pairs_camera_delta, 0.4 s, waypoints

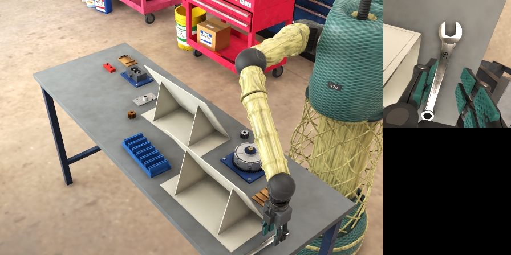R 282 365 1542, 1 78 62, 60 49 -63, 42. Camera 1301, -1 -79 -62

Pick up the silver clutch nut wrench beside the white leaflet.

position x=-7 y=+27 z=+32 rotation rx=-0.5 ry=-0.4 rz=-0.3
